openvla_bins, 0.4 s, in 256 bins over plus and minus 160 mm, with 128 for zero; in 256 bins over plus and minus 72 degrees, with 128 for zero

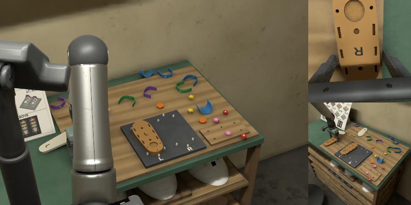R -225 174 1614, 1 79 61, -91 26 -33, 88. Base. Camera 1141, -1 -80 -61

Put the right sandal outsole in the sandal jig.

128 128 128 128 128 128 141 128 128 128
